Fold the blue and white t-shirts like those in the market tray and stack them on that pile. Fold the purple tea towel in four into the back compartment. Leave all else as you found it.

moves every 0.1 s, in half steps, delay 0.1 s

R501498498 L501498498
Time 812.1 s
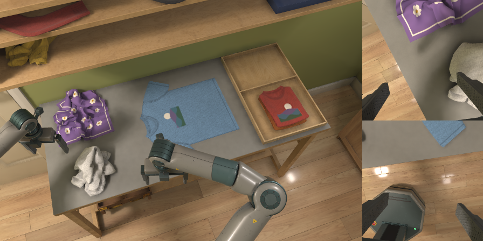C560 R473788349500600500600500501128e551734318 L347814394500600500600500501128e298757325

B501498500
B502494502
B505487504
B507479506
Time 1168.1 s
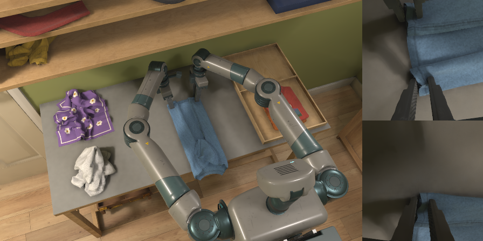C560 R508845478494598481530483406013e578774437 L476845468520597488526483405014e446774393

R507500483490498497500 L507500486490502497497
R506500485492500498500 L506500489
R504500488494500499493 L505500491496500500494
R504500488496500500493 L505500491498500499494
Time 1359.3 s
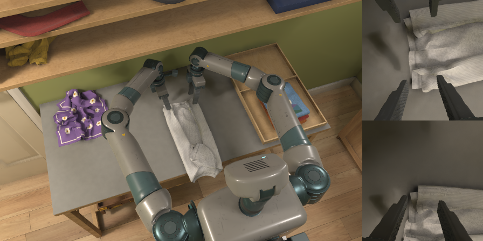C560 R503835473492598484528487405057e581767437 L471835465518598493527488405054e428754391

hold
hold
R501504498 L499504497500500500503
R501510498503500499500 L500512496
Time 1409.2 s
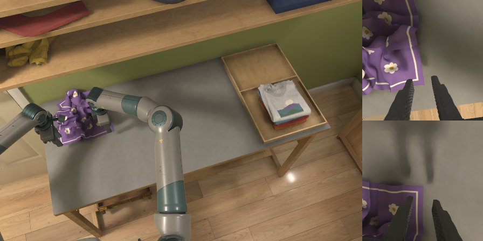C560 R401836433497600503527504404037e473746388 L345836416501600504528504404034e306754338

R505530507e480522503 L495530506
Re484510501
hold
hold
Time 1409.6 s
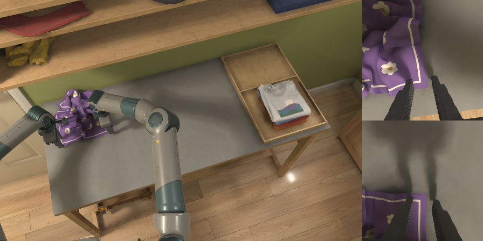C560 R402841435499600504527504404037e471747388 L344841417499600504527504404034e308756340

hold
hold
R498504499 L499502497
R498508499 L499506497
R498512499 L497512496
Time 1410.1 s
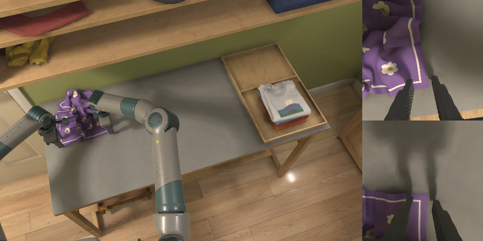C560 R402842435499600504527504404037e471748388 L344842417499600504527504404034e307757340

R498512499 L496514498
R498514499 L496514498
R498512499 L498512499
R498510499 L499508497
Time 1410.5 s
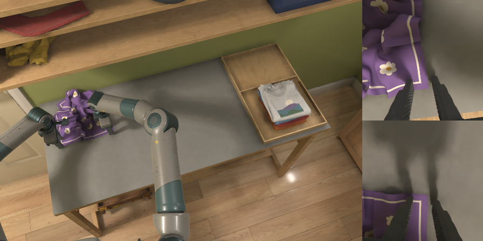C560 R401844435499600504527504404037e470749388 L344844417499600504527504404034e307758340

hold
hold
hold
hold
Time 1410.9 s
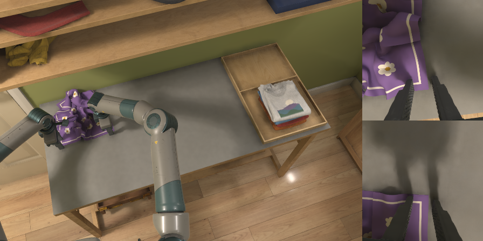C560 R401845435499600504527504404037e470750389 L343845417499600504527504404034e307759340

L501498498
R501500498 L503502499
R501502498502500501500 L503504499
R503506499 L503506499
R503506499 L501506498
R501508498 L501506498
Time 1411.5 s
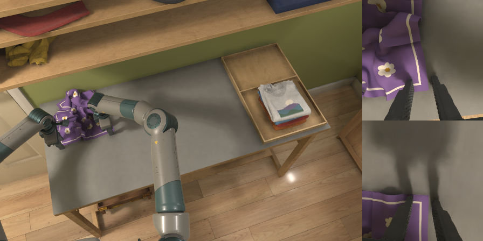C560 R401846435499600505527505404037e470750389 L344846418499600504527504404034e307759340

R502510501500500500493 L500506500500500500496
R501508503 L499506502
R500506509502500501494 L497506505500500500493
R499504511 L498506508
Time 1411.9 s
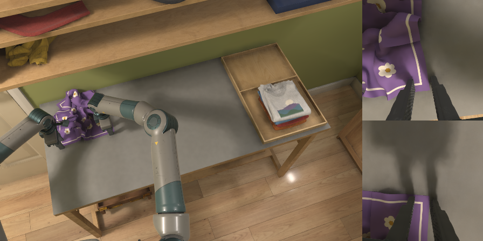C560 R401846435499600504527504404025e470751389 L344846418499600504527504404025e308760340

R497504510502500501495 L495506509500500500495
R497506510 L498504508
R498504508500500500493 L496504507500500500493
R497504510 L496506507
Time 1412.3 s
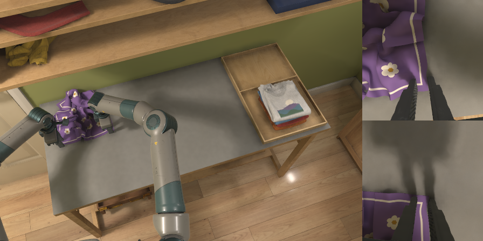C560 R401846437498600504527505404017e469751389 L343846419499600504527504404015e309760341

R498504508500500500493 L496506507502500501495
R498504508 L498504508
hold
L498506504
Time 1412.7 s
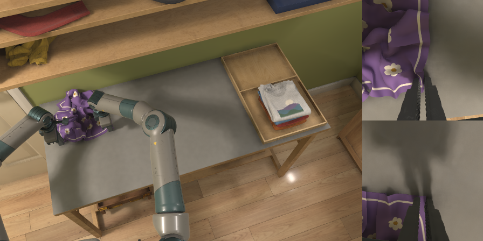C560 R400846438498600504527504404011e468752389 L343846420499600505527505404009e309760341

R501506503500500500494 L499504502500500500495
R500504504500500500494 L498504504500500500495
L499506502
L499506502
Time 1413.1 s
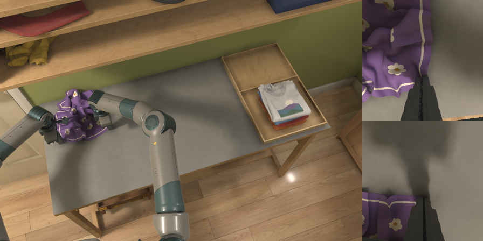C560 R400846439498600504527504404000e468752389 L343846421499600504527505404002e310761341

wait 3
R498506499
hold
hold
R498500499500498500509
R498494499501498498519
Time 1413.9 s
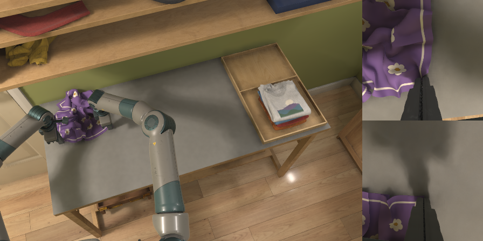C560 R400846439498600504527504404001e468753389 L343846421499600504527505404002e310761341

R498490499
R498486499498498499514
R496486503496500498500
R495486506
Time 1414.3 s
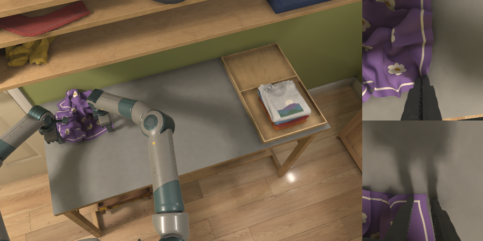C560 R400844439499600503528503404033e467752389 L343846421499600504527504404002e310761341

R495492504496500498500
hold
hold
hold
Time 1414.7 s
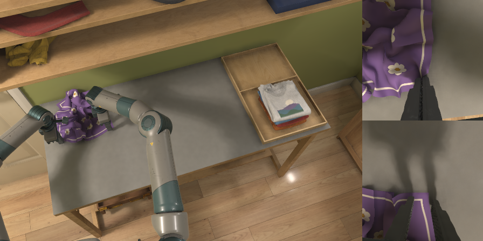C560 R399843440500600502528502404033e465753388 L343846421499600504527504404002e310761341

hold
R502502496
R505506496
R505508494
R506508492497502501500
R504506493
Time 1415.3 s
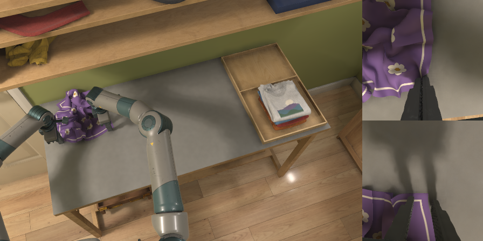C560 R400844440500600502528502404033e465753389 L343846421499600504527504404002e310761341

hold
R501500498500500500500
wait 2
R501500498
R501504498
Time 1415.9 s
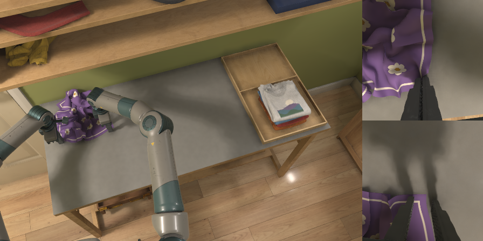C560 R400845439500600501527501404033e466754389 L343846421499600504527505404002e310761341

R503506499
R503508499
R503508499
R501512498
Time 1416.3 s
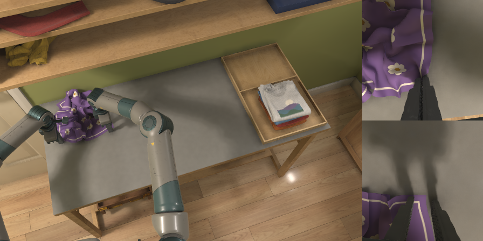C560 R400846439500600501527501404033e466754389 L343846421499600504527505404002e310761341

R502510501501500498494
R501510503
R500508504500500500493
R500508504
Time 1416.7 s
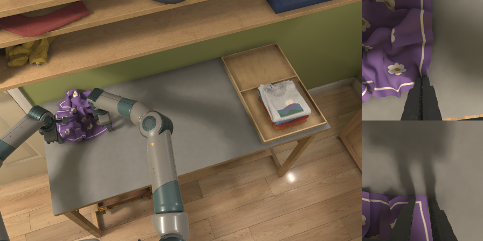C560 R400846440500600502527502404022e465754389 L343846421499600505527505404002e310761341

R499506506500500500494
R498506508
R498506508500500500493
R498508508
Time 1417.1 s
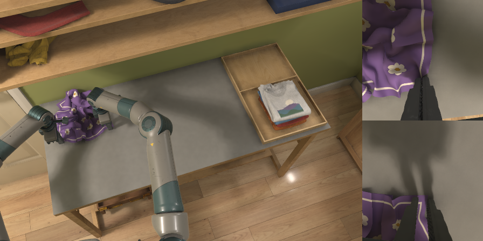C560 R400846441500600502527502404012e464755389 L343846421499600505527505404002e310761341

R499506506
hold
R498508504503500499494
R498508504503500499494
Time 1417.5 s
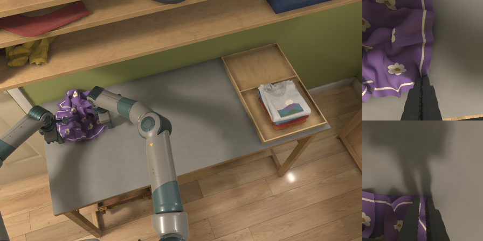C560 R400846442499600502527502404003e464755389 L343846421499600505527505404002e310761341

R499508502500500500495
R499506502500500500500
hold
R500508500
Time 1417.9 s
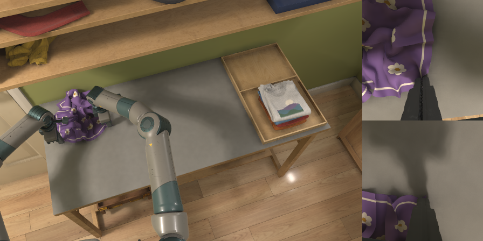C560 R399846442500600502528502404000e463755389 L343846421499600505527505404002e310761341

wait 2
R500500500500500500510
R499492502498500499518
R498488504
R497484505497500501512
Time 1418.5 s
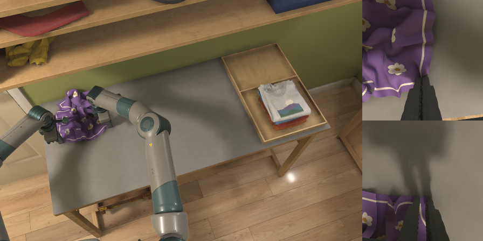C560 R399845443500600502528502404018e463756389 L343846421499600504527505404002e310761341

R496484512
R494486515498500499500
hold
R495496504
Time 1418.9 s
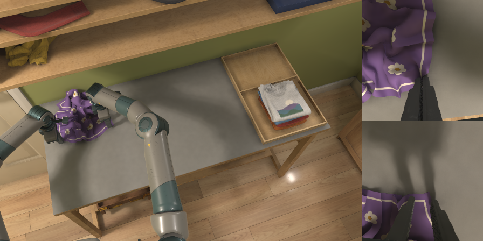C560 R399843445500600500527501404030e460756388 L343846421499600504527505404002e310761341

hold
hold
hold
R500500500500494500500
R502502501499490502500
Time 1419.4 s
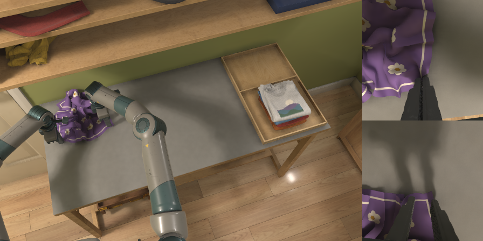C560 R398843445500600500528500404030e459757388 L343846421499600504527505404002e310761341

R502506501499484502500
R503508499500482500500
R501508498500482500500
R500506500500482500500
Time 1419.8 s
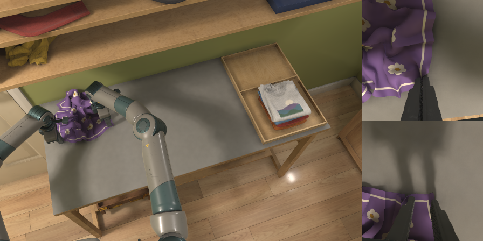C560 R398844445500600500536500407030e459758388 L343846421499600504527505404002e310761341

R500504500
hold
hold
hold
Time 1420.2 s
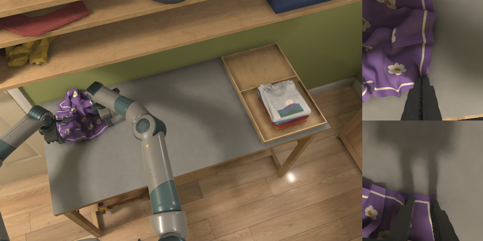C560 R398845446500600500542500409030e459759388 L343846421499600504527505404002e310761341

hold
R501502498
R501506498
R501510498
R501510498
R502512496500500500497
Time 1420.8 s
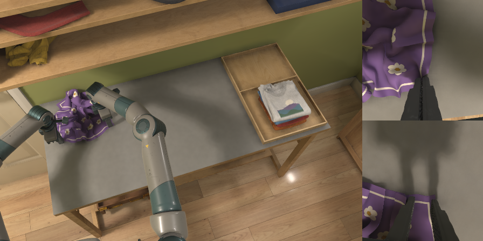C560 R398846446500600500542500409030e459759388 L343846421499600504527505404002e310761341

R502512496500500500509
hold
R502510496500500500496
hold
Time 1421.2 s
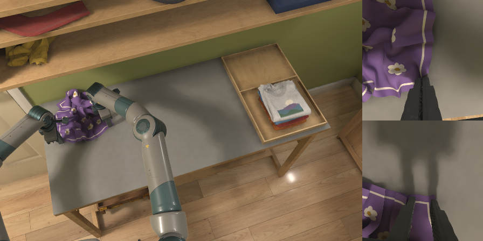C560 R398846446499600500541501409028e459759388 L343846421499600505527505404002e310761341

R501508498
hold
R501508498498500499494
hold
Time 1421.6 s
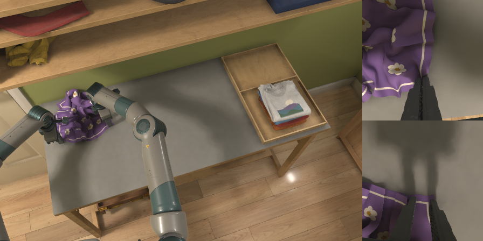C560 R398846446500600500541500409020e459759388 L343846421499600505527505404002e310761341

R501508498500500500494
hold
R502508496500500500495
hold
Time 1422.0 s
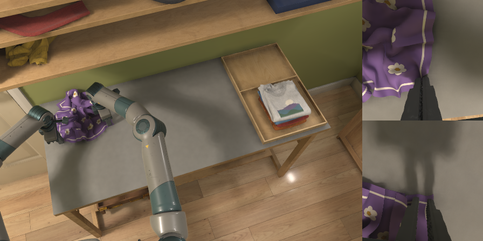C560 R398846446500600500541500409011e459759388 L343846421499600505527505404002e310761341

R501508498500500500497
hold
R501500498 L500500500
hold
R501500498500500500503
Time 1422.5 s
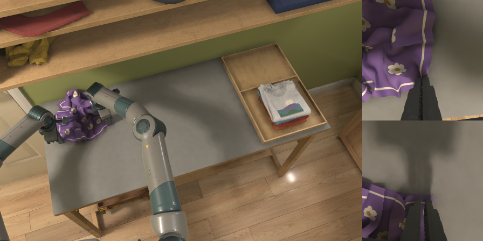C560 R398846445500600500542500409007e459759388 L343846421499600504527505404002e310761341

L501500498
hold
R501500498500500500497
hold
